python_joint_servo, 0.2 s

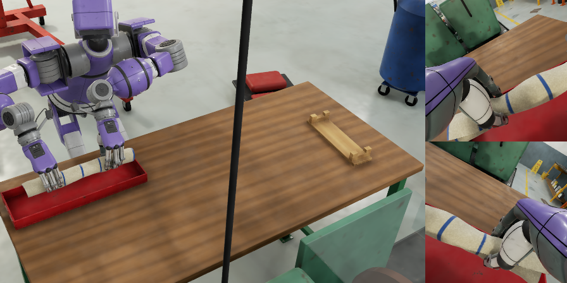R joints 133 78 -87 107 -99 62 -144, 557 -336 962, 7 16 -98, 100 -2 7, 25, tips 15 17 125, 21 57 126, 4 57 127, -13 65 121. L joints 143 -2 -98 84 68 -75 95, 557 -172 964, 7 -14 -99, -100 -1 -7, 25, tips 14 -18 125, 22 -56 126, 4 -58 125, -13 -58 122. Torso joints 304. Base. Camera 1791 -622 2065, -65 44 -62, 54 84 4
right.servo_j([2.327, 1.365, -1.512, 1.868, -1.735, 1.074, -2.520])
right.gripper.move(0.025)
right.move_thumb(0.015, 0.017, 0.125)
right.move_index(0.021, 0.057, 0.126)
right.move_middle(0.004, 0.057, 0.127)
right.move_ring(-0.013, 0.065, 0.121)
left.servo_j([2.500, -0.036, -1.707, 1.475, 1.188, -1.314, 1.659])
left.gripper.move(0.025)
left.move_thumb(0.014, -0.018, 0.125)
left.move_index(0.022, -0.056, 0.126)
left.move_middle(0.004, -0.058, 0.125)
left.move_ring(-0.013, -0.058, 0.122)
torso.move(0.304)
base.move(0.000, 0.000, 0.000)

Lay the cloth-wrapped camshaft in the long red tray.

right.servo_j([2.330, 1.413, -1.507, 1.863, -1.700, 1.082, -2.583])
right.gripper.move(0.010)
right.move_thumb(0.016, 0.041, 0.120)
right.move_index(0.020, 0.044, 0.121)
right.move_middle(0.005, 0.049, 0.123)
right.move_ring(-0.013, 0.064, 0.121)
left.servo_j([2.460, -0.084, -1.647, 1.439, 1.157, -1.373, 1.653])
left.gripper.move(0.010)
left.move_thumb(0.017, -0.041, 0.120)
left.move_index(0.020, -0.043, 0.121)
left.move_middle(0.004, -0.054, 0.123)
left.move_ring(-0.012, -0.054, 0.121)
